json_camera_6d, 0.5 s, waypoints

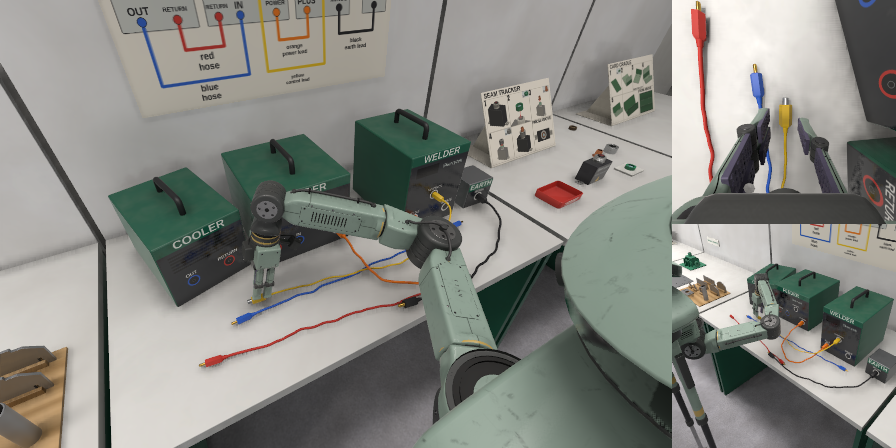R -189 153 828, -21 81 54, -41 -58 71, 36. Base. Camera 1552, 0 -77 -63
{"arm": {"position": [-0.189, 0.153, 0.828], "rotation": [-0.890, 0.075, -0.450, -0.407, -0.576, 0.709], "gripper": 0.036}, "base": [0.000, 0.000, 0.000]}

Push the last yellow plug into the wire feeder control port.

{"arm": {"position": [-0.189, 0.176, 0.849], "rotation": [-0.890, 0.076, -0.450, -0.407, -0.576, 0.709], "gripper": 0.036}, "base": [0.000, 0.000, 0.000]}
